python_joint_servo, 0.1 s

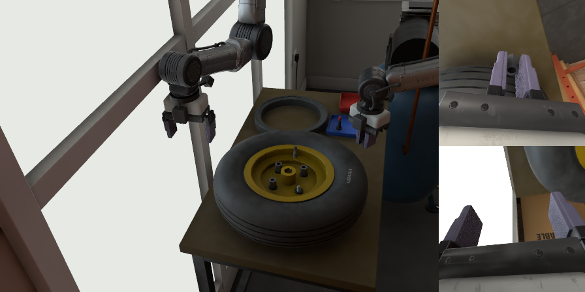R joints 6 1 13 101 -1 -106 -13, 420 -315 252, 0 0 -100, 0 100 0, 94. L joints 19 30 -93 103 18 -73 50, 172 95 113, 0 0 -100, 60 80 0, 16. Torso joints 655. Camera 1198 94 837, -74 -32 -59, -33 94 -10
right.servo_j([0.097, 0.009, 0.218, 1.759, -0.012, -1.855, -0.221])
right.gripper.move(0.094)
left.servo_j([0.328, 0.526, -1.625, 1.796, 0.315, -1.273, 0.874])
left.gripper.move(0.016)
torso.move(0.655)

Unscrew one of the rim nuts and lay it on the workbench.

right.servo_j([0.097, 0.010, 0.218, 1.758, -0.012, -1.855, -0.222])
left.servo_j([0.319, 0.488, -1.674, 1.631, 0.302, -1.128, 0.777])
left.gripper.move(0.000)
